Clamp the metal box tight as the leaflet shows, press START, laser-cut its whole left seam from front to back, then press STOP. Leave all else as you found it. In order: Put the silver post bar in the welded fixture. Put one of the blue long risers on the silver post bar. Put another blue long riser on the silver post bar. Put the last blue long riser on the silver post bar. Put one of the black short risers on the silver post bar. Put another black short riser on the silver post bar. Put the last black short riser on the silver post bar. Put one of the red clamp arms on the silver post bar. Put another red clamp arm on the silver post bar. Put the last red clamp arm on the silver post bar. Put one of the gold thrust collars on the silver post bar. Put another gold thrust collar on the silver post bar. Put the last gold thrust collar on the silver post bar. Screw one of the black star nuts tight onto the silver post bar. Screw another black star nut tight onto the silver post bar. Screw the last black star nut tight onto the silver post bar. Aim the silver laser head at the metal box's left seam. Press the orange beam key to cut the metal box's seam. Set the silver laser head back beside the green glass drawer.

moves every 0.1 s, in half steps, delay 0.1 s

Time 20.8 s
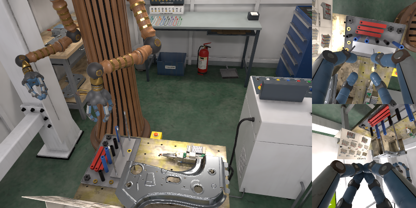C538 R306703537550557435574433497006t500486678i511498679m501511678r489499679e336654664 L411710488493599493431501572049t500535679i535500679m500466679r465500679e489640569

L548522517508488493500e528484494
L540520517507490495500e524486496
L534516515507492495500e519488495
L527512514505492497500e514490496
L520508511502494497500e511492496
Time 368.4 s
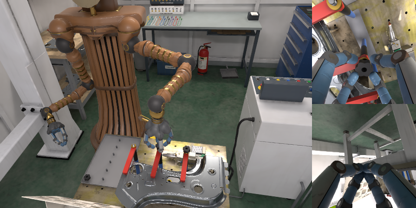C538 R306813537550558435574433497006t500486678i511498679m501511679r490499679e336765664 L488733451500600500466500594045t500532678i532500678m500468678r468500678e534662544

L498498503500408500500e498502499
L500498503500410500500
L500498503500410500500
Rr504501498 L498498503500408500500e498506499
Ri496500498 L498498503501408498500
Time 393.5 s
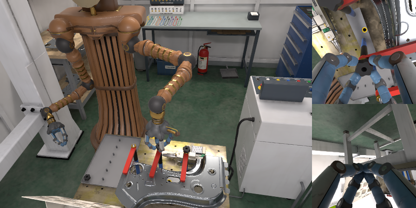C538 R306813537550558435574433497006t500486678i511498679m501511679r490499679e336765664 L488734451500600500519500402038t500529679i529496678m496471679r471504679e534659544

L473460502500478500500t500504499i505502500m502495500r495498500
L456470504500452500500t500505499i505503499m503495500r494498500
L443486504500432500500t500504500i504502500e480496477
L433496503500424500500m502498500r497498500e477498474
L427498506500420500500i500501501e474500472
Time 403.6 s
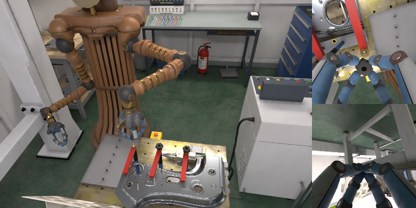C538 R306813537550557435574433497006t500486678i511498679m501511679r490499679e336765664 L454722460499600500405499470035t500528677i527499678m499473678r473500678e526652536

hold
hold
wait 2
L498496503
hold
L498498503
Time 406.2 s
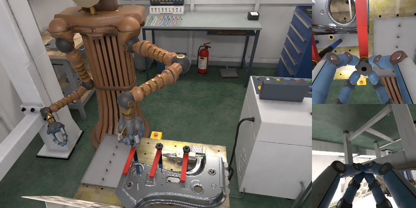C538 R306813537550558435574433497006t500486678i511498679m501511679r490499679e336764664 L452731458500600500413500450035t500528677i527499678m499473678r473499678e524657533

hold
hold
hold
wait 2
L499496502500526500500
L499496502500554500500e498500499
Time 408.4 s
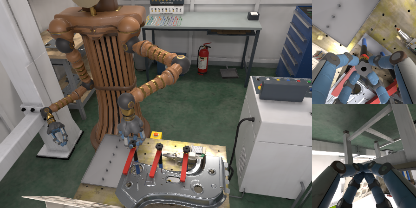C538 R306813537550558435574433497006t500486678i511498679m501511679r490499679e336764664 L452733458499600500550500587036t500528677i527498678m499472678r473498678e525658534

L498496503500594500500t499495498m501517492r516498492
L498496503500594500500t499495498e498500499
L498498503500594500500t499495498
L499496504498594499500t499494497r517498491e498496496
L499496504498594499500r517498492
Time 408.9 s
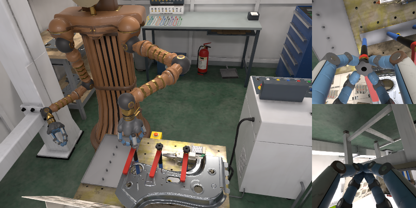C538 R306813537550558435574433497006t500486678i511498679m501511679r490499679e336764664 L452733458499600500599501514036t500528677i527499678m499473678r472499678e525658534

L499496504500594500500e498500499
L500496503500594500500t499495498
L499498502500594500500t499494498r518498491e498500499
L498496503500594500500t499495498
L498496503500594500500t499494497m501517491e498500499
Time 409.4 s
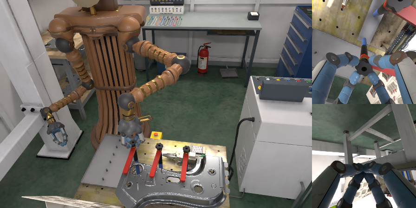C538 R306813537550557435574433497006t500486678i511498679m501511679r490499679e336764664 L452733458499600500572501431036t500528677i527499678m499473678r472499678e525658534

L500498503500594500500t499494497i483497491
L500496503498594499500t499494497e500498500
L499496502497594500500t499494497m502516492
Rm500496498 L499496502500594500500t499494497e498500499
L499496502500592500500e497494495
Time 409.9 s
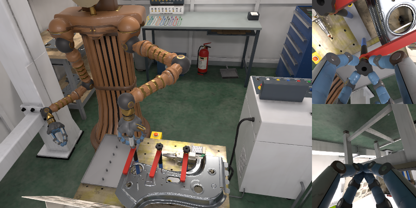C538 R306813537550558435574433497006t500486678i511498679m501511679r490499679e336764664 L452733458499600500490500400036t500528677i527499678m499473678r472499678e525658534

L499496502500578500500
L499496504500558500500
L498496503500532500500
hold
hold
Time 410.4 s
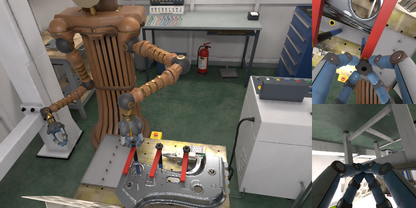C538 R306813537550558435574433497006t500486678i511498679m501511679r490499679e336765664 L452733458500600501440500420036t500528677i527499678m499473678r473499678e524658534

hold
Lt499497499i491498496m501509496r509499496
Lt500501500i499500500m499500500r500500501
Li501500500m500499500r499500500
L499498502500496500500t500501500m500499500r499500500
L499498502500474500500e498496499
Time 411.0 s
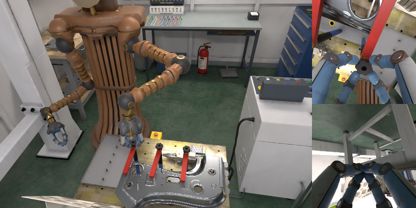C538 R306813537550558435574433497006t500486678i511498679m501511679r490499679e336765664 L452733458499600501441500419039t500530678i529499679m499471679r471499679e524658534

L499498502500448500500
L500498503500426500500r500500499
L499500504500414500500t500499499e500498497
L498498503500410500500t500499500
L499496502501408498500
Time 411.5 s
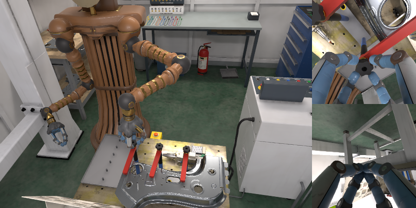C538 R306813537550558435574433497006t500486678i511498679m501511679r490499679e336765664 L452733458499600500507500400039t500530677i529499678m500471678r470499678e525658534

Rm499496498 L499498502501408498500t500498500e497504498
L499500502500408500500
L499498502500408500500e498496496
L498498503501408498500t500499499
L498496503501408498500
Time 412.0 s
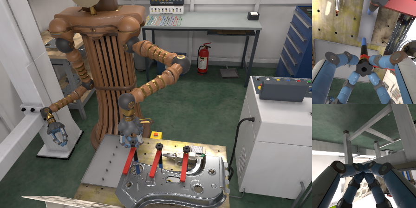C538 R306813537550558435574433497006t500486678i511498679m501511679r490499679e336765664 L452733458499600500582501442039t500529678i529499678m500471679r470499678e525658534

L499498502500408500500m499501499e498504499
L499498502500410500500
L498498503500410500500e498500499
L499500502500408500500
Re500500497 L499498502501408498500r501500500e495498496
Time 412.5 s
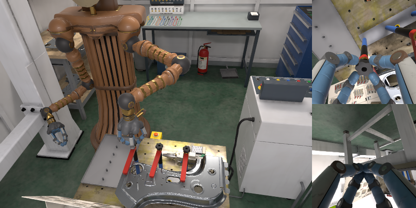C538 R306813537550557435574433497006t500486678i511498679m501511679r490499679e336764664 L452733458499600500597501526038t500529677i529499678m500471678r470499678e525658534

L499498502501408498500
L499498502500408500500t500499500e498498496
L499498502500408500500m499502500
L500498503500410500500
L498498503500410500500e498502499
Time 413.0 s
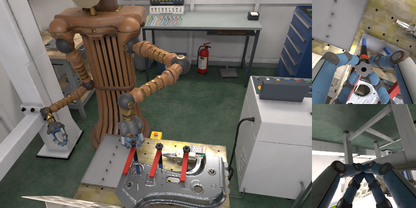C538 R306813537549558435574433497006t500486678i511498679m501511679r490499679e336765664 L452733458500600500541500591038t500529677i529499678m499471678r471499678e525659534

L498500503500408500500m499502499
L499498502500408500500e498502499
L500498503500408500500
L500498503500408500500e498498499
L499498502500408500500
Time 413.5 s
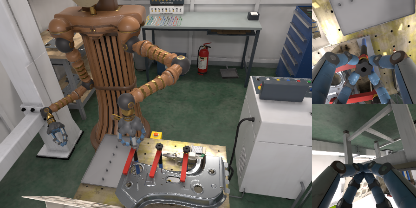C538 R306813537550557435574433497006t500486678i511498679m501511679r490499679e336764663 L452733458500600500456500590038t500529677i529499678m500471678r471499678e525659534

Re500500497 L499498502500408500500e497500498
L499500504500408500500m499503499
L499498504500410500500e500504500
L499498502500410500500i499499499e498502499
L499500502500408500500e498502499
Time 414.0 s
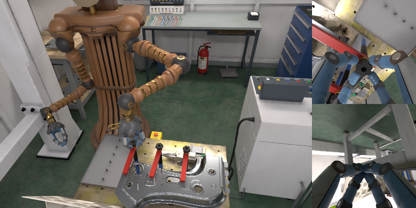C538 R306813537550558435574433497006t500486678i511498679m501511679r490499679e336764663 L452733458500600500403500523038t500529677i529499678m500471678r471499678e525659534

L498500503500410500500
Re500504497 L499498504500420500500e497500498
L499498502500436500500
L499498502500464500500
L498498503500488500500
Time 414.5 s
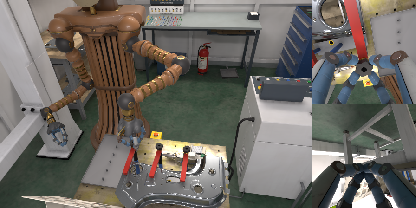C538 R306813537550558435574433497006t500486678i511498679m501511679r490499679e336764663 L452733458499600500409500459038t500529677i529499678m499472678r471499678e525659534

Lt500499499m499502499
Li498499500
Lt500502501i501500501m499500500r500501501
Lt500503502i502501501m500499501r503501501
Lr504501501
Lt500502501m501499501r505501500
Lt500499499i498501499m501502499r503501498
Lt500494497i491500496m501509496r509501495
L500500500500502500500t500489495i484500493m500516493r515500492
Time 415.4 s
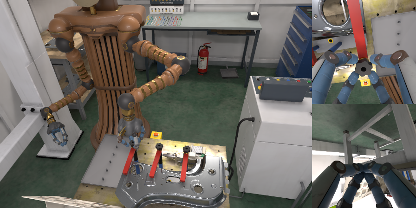C538 R306813537550558435574433497006t500486678i511498679m501511679r490499679e336764663 L452733459499600500409500459039t500530678i530500678m500471678r473500679e525659534

L500498500500522500500t500489495i482500492m500517492r518500491
L499496502500546500500i484500493e498498499
Re496504499 L499498502500568500500
L499498502498582499500m502515493e498498499
Re498504499 L498496503498590499500i485501493
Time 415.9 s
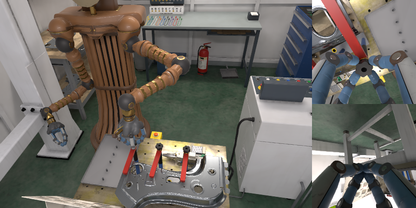C538 R306813537550558435574433497006t500486678i511498679m501511679r490499679e336764664 L453733458500600500400500506035t500528677i528500678m499473678r474501678e525659534

L498498503500592500500r518498491e498498499
L498496503500592500500
Rm500496498 L498498503500592500500e498500499
L498496503500592500500
L498496503500592500500e498500499
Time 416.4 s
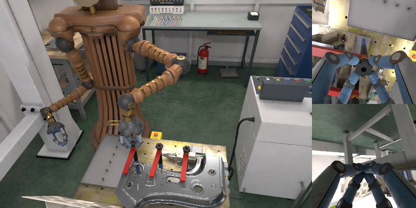C538 R306813537550558435574433497006t500486678i511498679m501511679r490499679e336763664 L453734458500600500442500581035t500528677i528500678m500473678r474500678e525659534

Re498508499 L498498503500594500500e497496498
L498498503500594500500
L498496503500592500500e498502499
L498496503502592501500
L498498503500592500500e498498499
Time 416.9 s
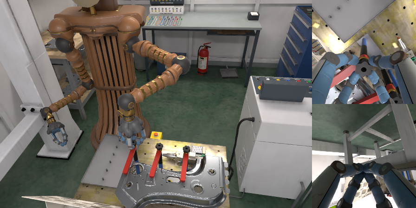C538 R306813537550558435574433497006t500486678i511498679m501511679r490499679e336764664 L453734458499600500527500596035t500528677i528500678m499473678r474500678e525659534

L496496505500592500500
L498496506500592500500e498496496
Re500506497 L498498503500592500500
L499496504500592500500
L499498504500592500500
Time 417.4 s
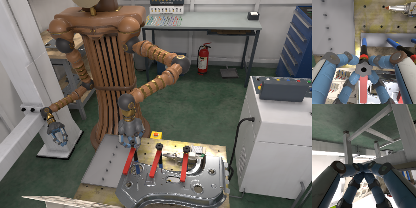C538 R306813537549558435574433497006t500486678i511498679m501511679r490499679e336764664 L452734458499600500592501540035t500528677i528500678m499473678r474500678e525658534

L499496504500592500500e498504499
L499496504500592500500
L499498504498592499500e498500499
L499496504498592499500
L499496504500592500500e498494496
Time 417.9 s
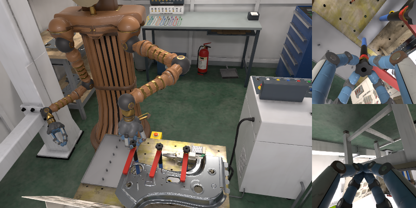C538 R306813537550557435574433497006t500486678i511498679m501511679r490499679e336763664 L452734458499600500589501454035t500528677i528500678m499473678r474500678e525659534

Rm499496498 L500496503500592500500
L500496503498592499500
L502496504500592500500t500492497m502516492r518497491e498500499
L500496503500592500500
L500498503498592499500e498498499
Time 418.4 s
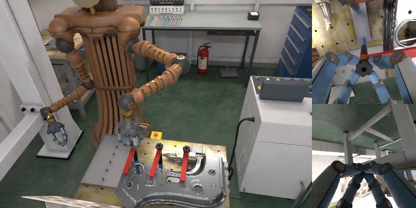C538 R306813537550557435574433497006t500486678i511498679m501511679r490499679e336764664 L452734458499600501521501402035t500528677i528500678m500473678r474500678e524658534

L500496503498592499500
L500496503500590500500e498496496
L502498501500578500500
L500496503500564500500
L500496503500538500500
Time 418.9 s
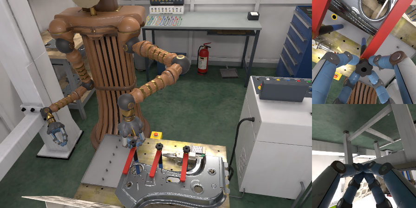C538 R306813537550558435574433497006t500486678i511498679m501511679r490499679e336765664 L452734459500600501446500416035t500528678i528500678m500473678r474500678e524658534

hold
hold
Lt500493497i487500494m501513494r515498493
L500498500500500500500t500497499i494500498m501506498r506499498
Lt500501500i501500500m500499500r499500500
L499498502500494500500
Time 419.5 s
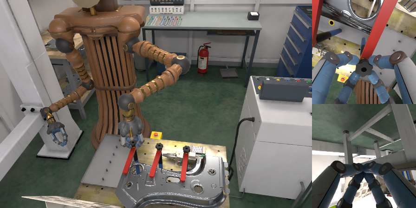C538 R306813537550557435574433497006t500486678i511498679m501511679r490499679e336765664 L452734458499600501441500419037t500529678i529500678m499472679r473500679e525659534

L499498502500472500500t500502500i502500500m500499500r499500500e498494499
L499498502500446500500
L499498502500426500500
L499498502500414500500i499500500r501501499e498502499
L499498502501410498500t500499500i499500500
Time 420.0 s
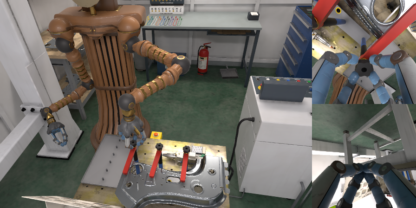C538 R306813537550557435574433497006t500486678i511498679m501511679r490499679e336764664 L452734458499600500492500400040t500531678i531500678m500471679r471499679e525658534

L498498503501408498500e497494495
L499498502500408497500m500500499
L499496502498410499500
L498496503500410500500e498504499
L500498503502408501500
